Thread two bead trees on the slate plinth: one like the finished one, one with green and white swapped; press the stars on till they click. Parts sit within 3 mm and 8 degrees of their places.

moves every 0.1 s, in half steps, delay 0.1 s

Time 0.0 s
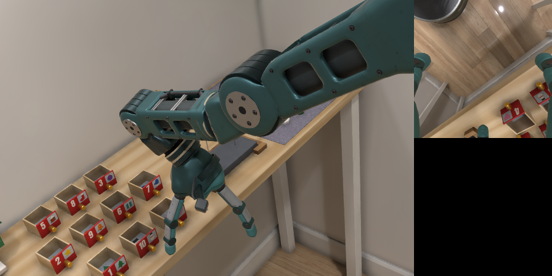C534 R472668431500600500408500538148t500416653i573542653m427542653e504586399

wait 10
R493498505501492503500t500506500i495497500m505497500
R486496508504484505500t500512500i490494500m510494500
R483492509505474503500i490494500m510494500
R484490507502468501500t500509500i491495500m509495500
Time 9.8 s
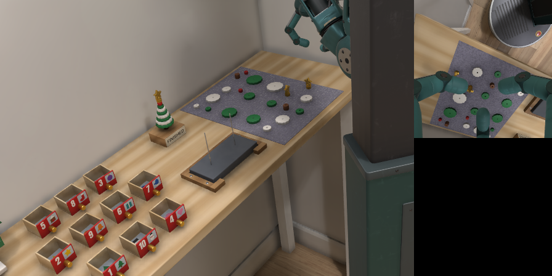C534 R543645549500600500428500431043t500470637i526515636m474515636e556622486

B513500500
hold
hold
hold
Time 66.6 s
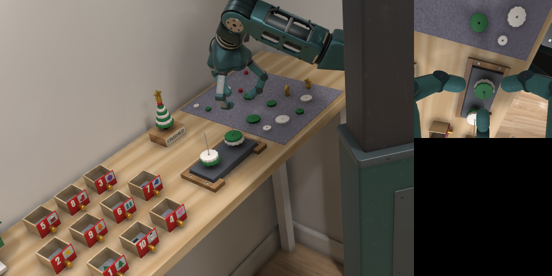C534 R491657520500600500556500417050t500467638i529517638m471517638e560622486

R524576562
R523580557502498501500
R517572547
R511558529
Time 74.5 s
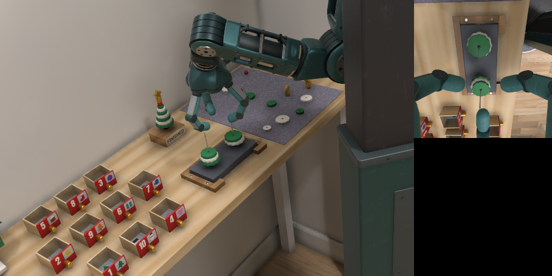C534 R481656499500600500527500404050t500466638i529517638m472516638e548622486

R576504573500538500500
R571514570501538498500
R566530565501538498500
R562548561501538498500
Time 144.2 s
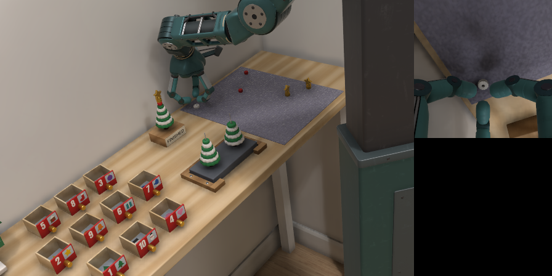C534 R461680565500600500488500401020t500482637i516509637m484509637e513603515

hold
R500514500500498500500
R500524500500496500500
R500524500500496500500
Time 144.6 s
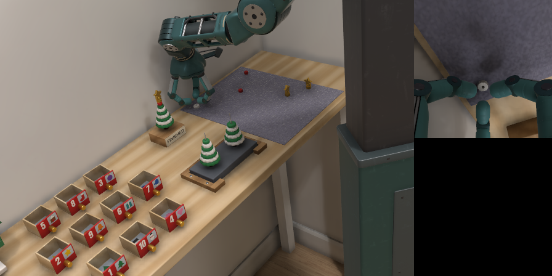C534 R461682565500600500489500401020t500482637i516509637m484509637e512603515

R500518500
R500512500
hold
hold
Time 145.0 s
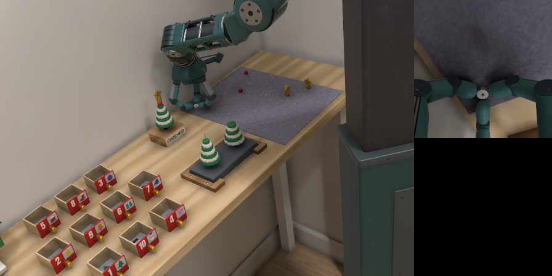C534 R461685565500600500490500401020t500482637i516509637m484509637e511601516

R500500500
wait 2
Rt500504500i497499500m503498500
Rt500506500i496497500m505497500
hold
Rt500505500i495497500m505497500
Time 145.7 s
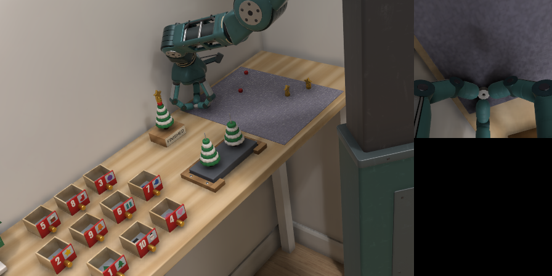C534 R461685565500600500490500401012t500487637i513508637m488507637e511601516

Rt500500499i499499499m501499499
Rt500502498i496498497m504498497
R500500500t500502497i496498496m504498496
R500486500
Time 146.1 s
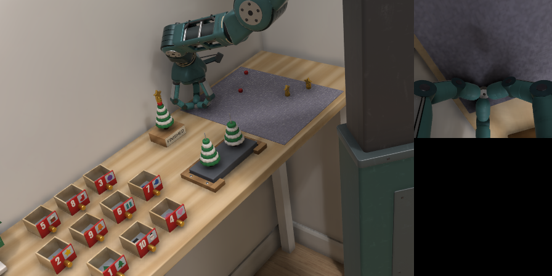C534 R461685565500600500490500401010t500487636i512507636m489507637e511601516

R502468497
R506442490t500502499
R512424475i497498498
R524426449500496500500
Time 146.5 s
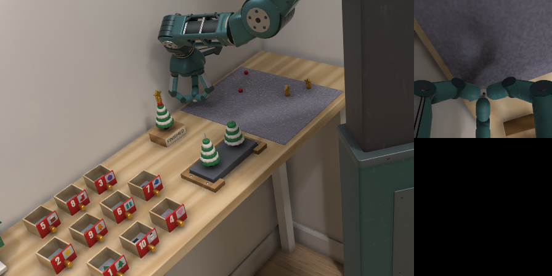C534 R461676564499600500490500401010t500487636i512507636m489506636e514605513

R535442426498492499500
R539456416499480497500
R537464415499470497500
R539470416498464499500
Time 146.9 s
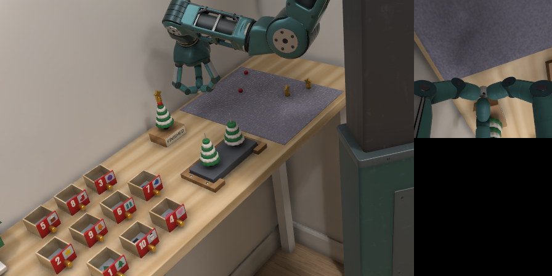C534 R467664549500600501499501400010t500487636i512507636m489506636e525613504

R539474416498462499500
R538476418500462500500
R539478416500462500500
R539478416498464499500
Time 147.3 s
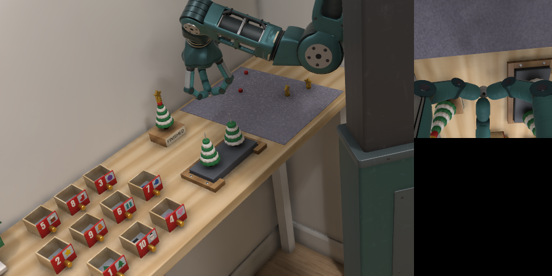C534 R476658530499600501529501404010t500487636i512507636m489506636e541620492

R539478416498464499500
R537482420498466499500
R534486425498468499500
R526490441498480499500
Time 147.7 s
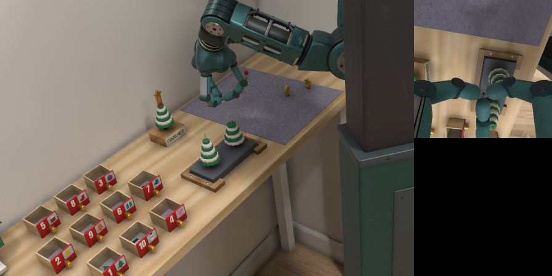C534 R483655515500600501549501413010t500487636i512507636m489506636e550622488

R518492460498492499500
R509496480
R502500492
hold
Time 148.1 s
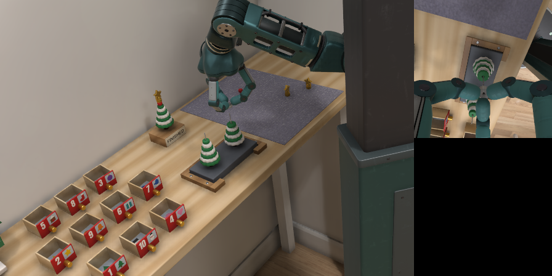C534 R486653507500600500555500416010t500487636i512507636m489506636e556622487

hold
R500512500
R498522499
R498524499
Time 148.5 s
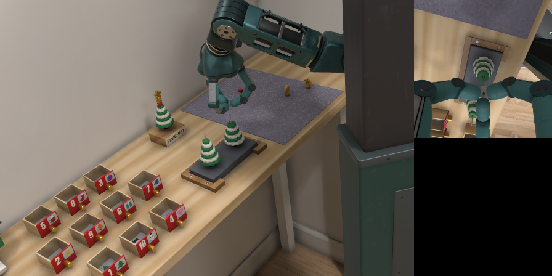C534 R486655507500600500554500416010t500487636i512507636m489506636e556622487

R498518499
R500524500
R500532500
R502530501
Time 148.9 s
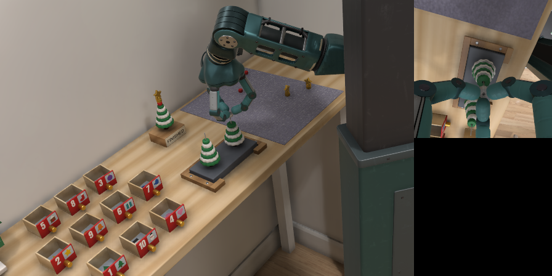C534 R486660507500600500554500416010t500487636i512507636m489506636e557622486

R502520501
R500510500
hold
hold
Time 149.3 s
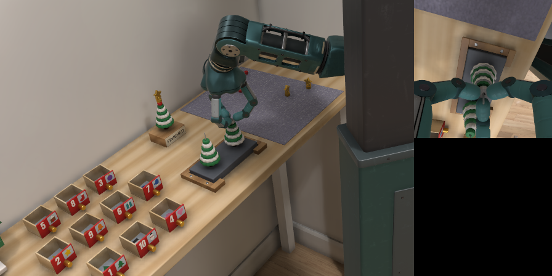C534 R486664507500600500554500416010t500487636i512507636m489506636e559622486

hold
Rt500501499i499498499m501499499
Rt500501500i499500500m501500500
Rt500499500i501501500m499501500
Rt500498500i502501500m498501500
Rt500497500i503502500m497502500
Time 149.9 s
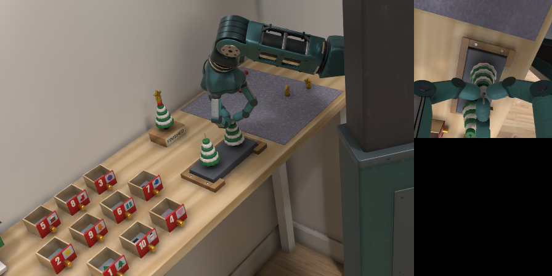C534 R486664507500600500554500416011t500487636i513507636m488507636e559622486

Rt500496500m497502500
hold
hold
R499488502
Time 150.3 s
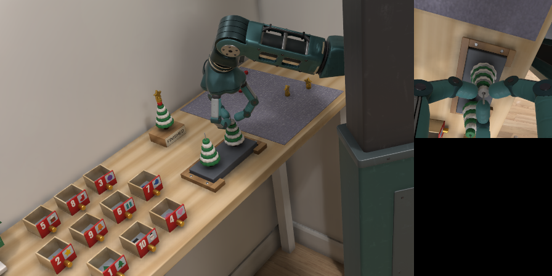C534 R486664507500600500554500416018t500483636i515509636m485508636e559622486

R501468503
R502460524500502500500
R503468559500506500500
R506490591500508500500
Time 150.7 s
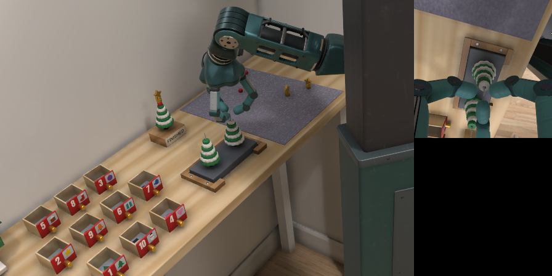C534 R486658510500600500554500416018t500482636i515509636m485509636e557622487

R507514605500508500500
R509530609500508500500
R508536611502508501500
R508536611502508501500
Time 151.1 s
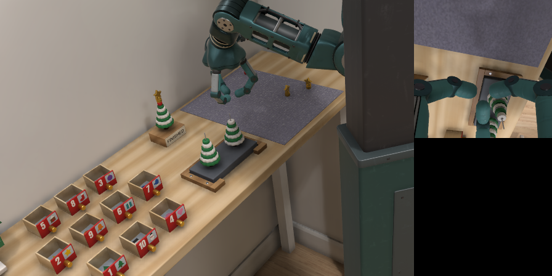C534 R488661532500600499549499413018t500482636i515509636m485509636e553622490

R509538609503508499500
R508536608503508499500
R507538610502508501500
R507538610502508501500
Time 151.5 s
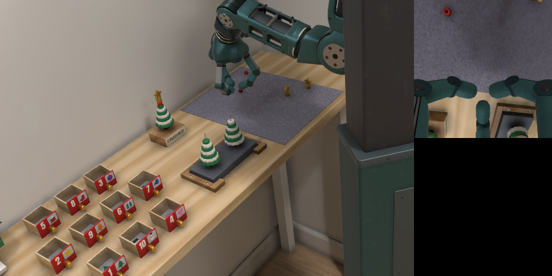C534 R490668554500600500544499410018t500482636i515509636m485509636e546621498

R508538608502508501500
R506538591502508501500
R506538563
R502530533
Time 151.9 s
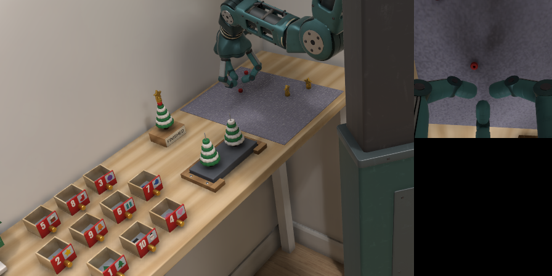C534 R492676574500600499538499408018t500482636i515509636m485509636e541617508

R500514512
hold
hold
hold
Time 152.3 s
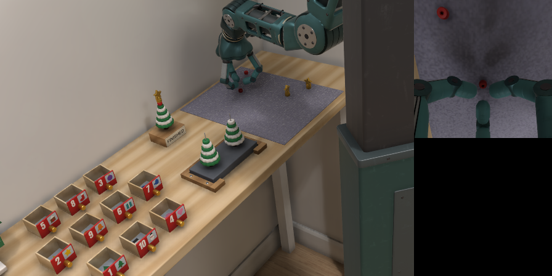C534 R492679577500600500538500408018t500482636i515509636m485509636e540617509

R500516500t500501500i498499499m502499499
R500530500t500503499i496498498m504498498
R500532500t500501500i499499500m501499500
R500524500
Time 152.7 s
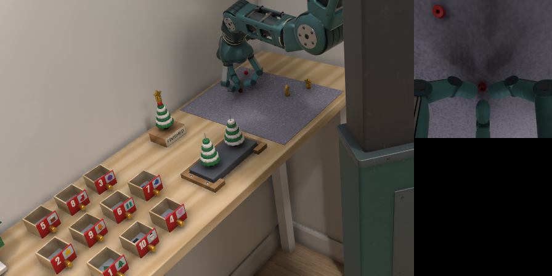C534 R492682577500600500538500408016t500483636i514508636m486508636e540617510

R500514500
Rm499501501
hold
R500500500
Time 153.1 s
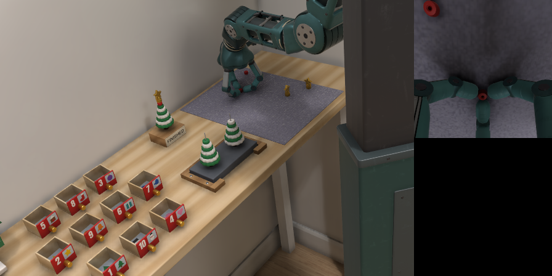C534 R492686577500600500538500408016t500484636i514508636m486508637e540617510

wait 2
Rt500505500i496498500m504497500
hold
Ri496498500m505497500
Rt500499500i499500500m501500499
Rt500501498i497498497m503498497
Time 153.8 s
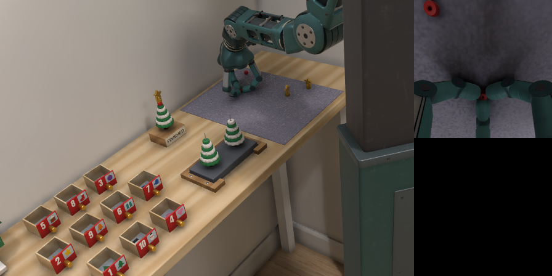C534 R492686577500600500538500408009t500487637i511507637m489506637e540617510

Rt500502498i496498497
R501492498t500504498m504498497
R500476496t500503499
R496460479
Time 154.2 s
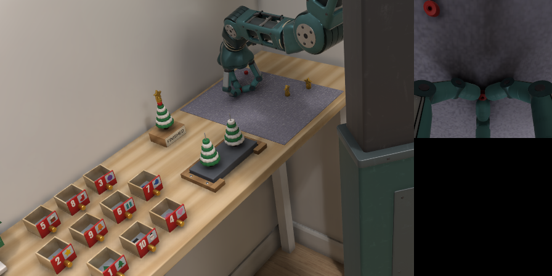C534 R492685577500600500538500408008t500487636i511506636m489506636e540617509

R490448453500498500500
R484446427500496500500
R481452408498494499500
R477460399498494499500
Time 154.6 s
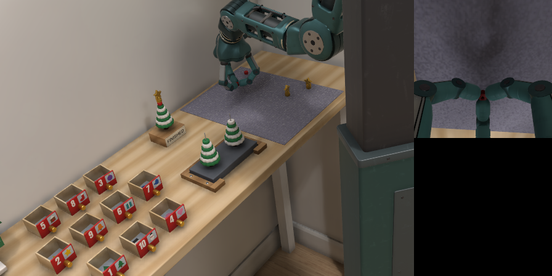C534 R489674566499600501540501408008t500487636i511506636m489506636e544620501

R478464398498494499500
R478464398498494499500
R477464399498492499500
R477464399500492500500
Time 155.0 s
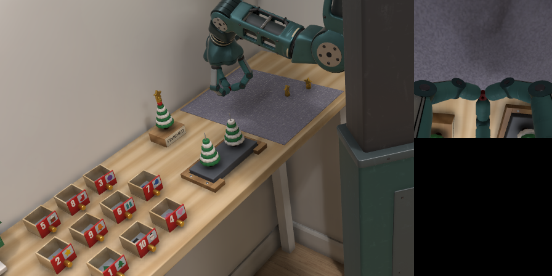C534 R485667548500600500543500410008t500487636i511506636m489506636e547621495

R478464398500492500500
R476464397498494499500
R476468397498494499500
R476476397498494499500
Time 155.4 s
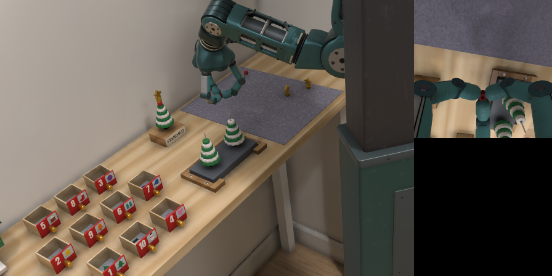C534 R480659524500600501549501413008t500487636i511506636m489506636e548622489

R477486395498492499500
R477494395497492501500
R478496398497494501500
R481496413498496499500
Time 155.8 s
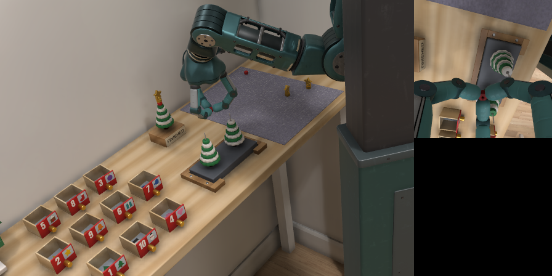C534 R475656505500600501553501415008t500487636i511506636m489506636e547621487

R485498438
R490500465
R495500485
hold
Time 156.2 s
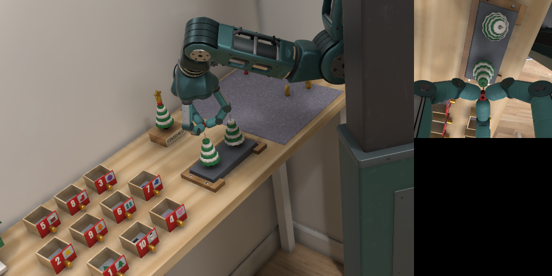C534 R472656491500600501554500416008t500487636i511506636m489506636e542621484

R502500501
Rt500503498i497498498m503498499
R503504499
R503512499
